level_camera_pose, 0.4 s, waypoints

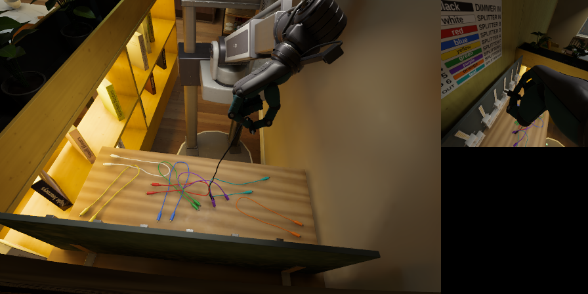R 93 335 288, 4 86 -51, -100 0 -8, 0, tips 18 37 105, 20 56 103, 7 33 70, -8 28 64, -17 31 56. Base. Camera 899, 8 81 58, 100 -9 0
R523584322504586449400500492000t500500500i500500500m500500500r500500500l500500500 B500500500

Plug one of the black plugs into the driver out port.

R540577314504583444400500492000t502518487i504484488m500500501r500500498l501500501
